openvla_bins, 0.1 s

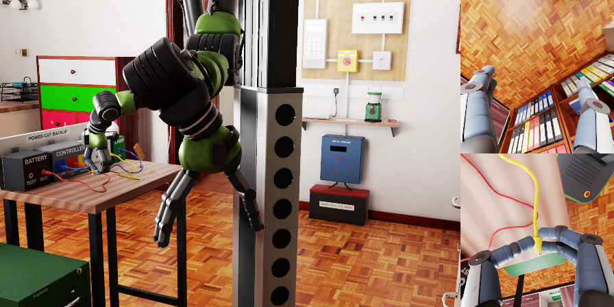R -432 66 1629, 1 98 18, 77 11 -63, 6, tips 0 -12 127, 12 10 130, -12 12 130. L -29 109 734, -1 98 20, 93 -7 37, 126, tips 0 75 145, 12 -74 147, -12 -74 147. Base. Camera 1261, 1 -98 -20

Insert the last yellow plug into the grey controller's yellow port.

124 124 145 128 151 134 0 128 128 128 128 127 128 128 127 128 128 128 128 128 128 128 255 128 128 128 128 128 128 128 128 128 128 128 128
